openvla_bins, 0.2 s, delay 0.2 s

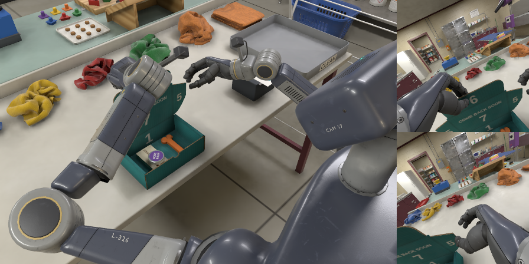R -23 -155 1017, -82 55 15, -31 -66 69, 26, tips 15 26 124, 24 67 125, 6 68 125, -10 40 66, -21 39 60. L -159 -116 861, -2 37 93, 64 72 -27, 0, tips 15 -39 124, 24 -53 126, 6 -53 125, -10 -41 57, -21 -41 52. Base. Camera 1555, 0 -72 -69

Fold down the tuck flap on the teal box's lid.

128 128 128 128 128 128 70 128 128 128 128 128 128 128 128 128 128 128 128 128 128 128 133 137 128 162 106 150 0 128 128 128 128 128 128 128 128 128 128 128 128 128 127 127 128 128 128
